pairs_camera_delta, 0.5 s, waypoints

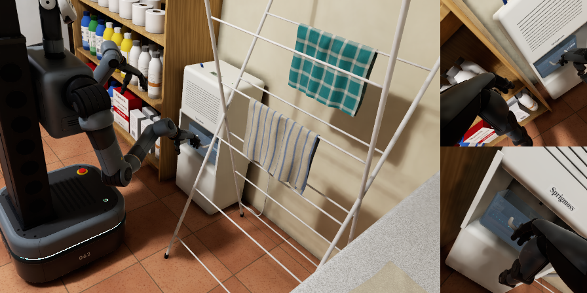R -167 6 1753, 4 75 66, 76 -45 47, 69, tips 16 3 124, 27 90 124, 6 89 124, -16 90 121. L -406 -268 1695, -12 84 53, -75 27 -60, 96, tips 17 13 122, 29 -106 123, 6 -107 125, -18 -107 121. Camera 1321, 12 -84 -53

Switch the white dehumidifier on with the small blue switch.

R: position x=-33 y=-35 z=-52 rotation rx=+0.2 ry=+0.2 rz=-0.2 grip=+27 thumb thumb_x=+1 thumb_y=-13 thumb_z=-1 index index_x=+1 index_y=+13 index_z=+0 middle middle_x=+0 middle_y=+15 middle_z=+0 ring ring_x=-1 ring_y=+13 ring_z=+0 | L: position x=+0 y=+0 z=+0
